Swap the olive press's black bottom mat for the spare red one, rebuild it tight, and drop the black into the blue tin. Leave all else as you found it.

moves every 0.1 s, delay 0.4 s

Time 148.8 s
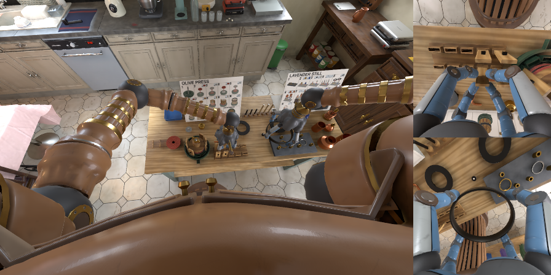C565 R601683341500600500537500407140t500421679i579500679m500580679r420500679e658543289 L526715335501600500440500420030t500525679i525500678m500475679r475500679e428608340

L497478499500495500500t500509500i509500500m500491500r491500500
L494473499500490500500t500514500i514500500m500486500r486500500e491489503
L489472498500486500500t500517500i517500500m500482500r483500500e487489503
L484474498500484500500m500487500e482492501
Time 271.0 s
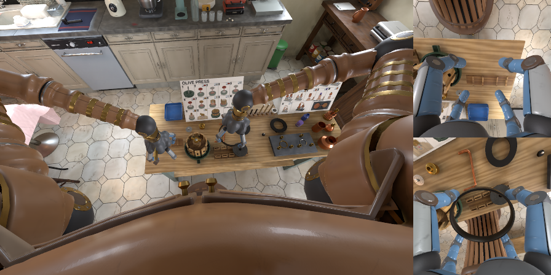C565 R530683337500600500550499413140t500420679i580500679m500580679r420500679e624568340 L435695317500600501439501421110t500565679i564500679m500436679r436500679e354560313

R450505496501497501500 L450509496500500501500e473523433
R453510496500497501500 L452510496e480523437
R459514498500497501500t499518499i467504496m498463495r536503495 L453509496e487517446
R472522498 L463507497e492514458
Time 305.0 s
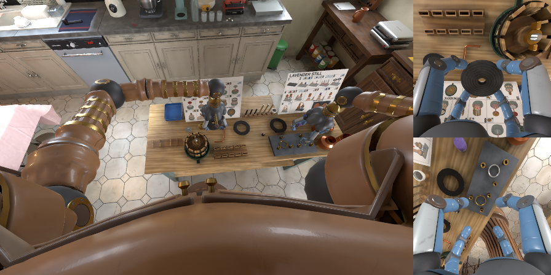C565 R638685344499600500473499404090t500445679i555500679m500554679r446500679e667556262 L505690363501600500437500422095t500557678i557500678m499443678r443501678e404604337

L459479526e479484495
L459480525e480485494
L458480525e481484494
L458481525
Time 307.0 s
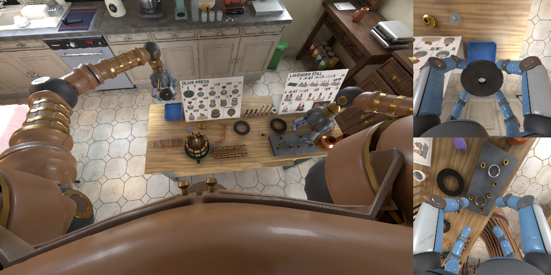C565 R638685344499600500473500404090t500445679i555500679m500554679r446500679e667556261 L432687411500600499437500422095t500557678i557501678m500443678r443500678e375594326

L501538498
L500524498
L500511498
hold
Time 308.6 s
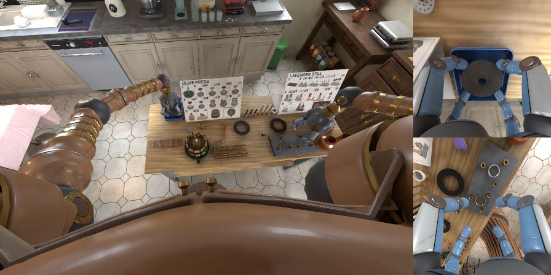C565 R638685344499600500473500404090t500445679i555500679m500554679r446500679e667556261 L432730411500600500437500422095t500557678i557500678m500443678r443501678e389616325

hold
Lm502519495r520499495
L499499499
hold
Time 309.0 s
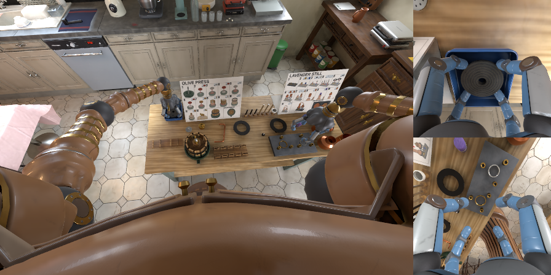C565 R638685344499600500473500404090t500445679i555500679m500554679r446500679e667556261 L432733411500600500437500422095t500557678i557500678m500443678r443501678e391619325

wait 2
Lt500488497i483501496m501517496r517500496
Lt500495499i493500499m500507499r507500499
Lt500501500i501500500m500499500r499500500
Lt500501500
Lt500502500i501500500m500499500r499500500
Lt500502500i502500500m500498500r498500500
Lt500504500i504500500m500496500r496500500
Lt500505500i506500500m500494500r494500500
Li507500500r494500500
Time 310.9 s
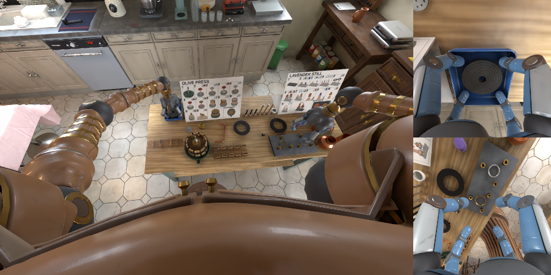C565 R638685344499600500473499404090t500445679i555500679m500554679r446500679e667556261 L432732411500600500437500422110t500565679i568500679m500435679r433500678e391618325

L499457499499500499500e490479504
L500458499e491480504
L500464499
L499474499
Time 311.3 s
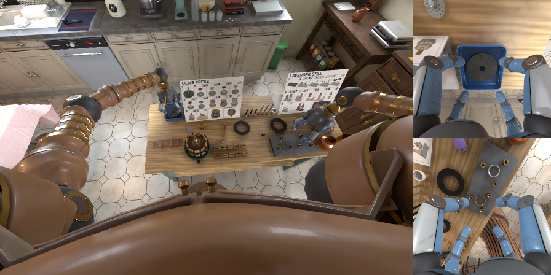C565 R638685344499600500473499404090t500445679i555500679m500554679r446500679e667556261 L432715411499600501437500422111t500565679i565500679m500435679r434500679e383611325

L499486499
L499494499
hold
hold
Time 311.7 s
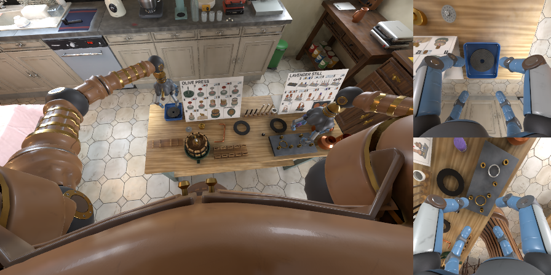C565 R638685344499600500473500404090t500445679i555500679m500554679r446500679e667556261 L432698411500600501437501422111t500565679i565500679m500435679r434500679e377603325

hold
hold
hold
hold
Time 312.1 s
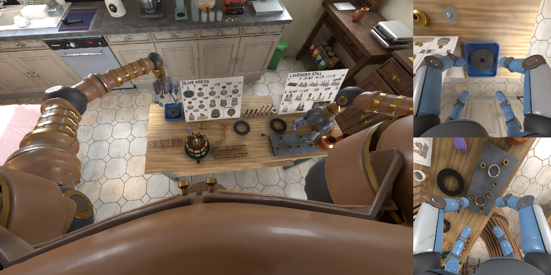C565 R638685344499600500473500404090t500445679i555500679m500554679r446500679e667556261 L432696411500600500437500422111t500565679i565500679m500435679r434500679e377601325

hold
hold
hold
hold
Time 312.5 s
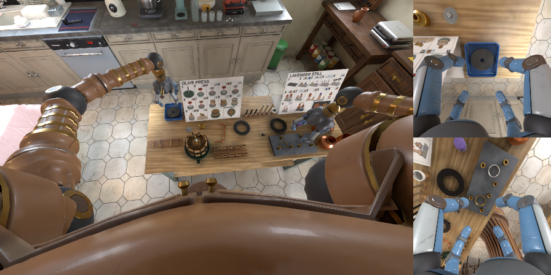C565 R638685344499600500473500404090t500445679i555500679m500554679r446500679e667556261 L432696411500600500437500422111t500565679i565500679m500435679r434500679e377601325

hold
hold
hold
hold
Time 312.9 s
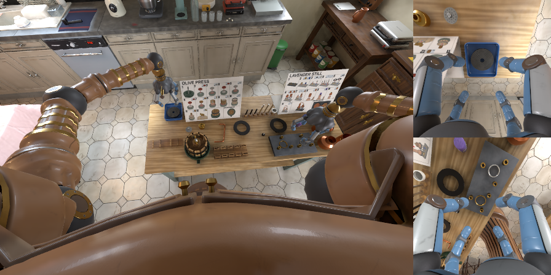C565 R638685344499600500473500404090t500445679i555500679m500554679r446500679e667556261 L432696411500600500437500422111t500565679i565500679m500435679r434500679e377601325

done
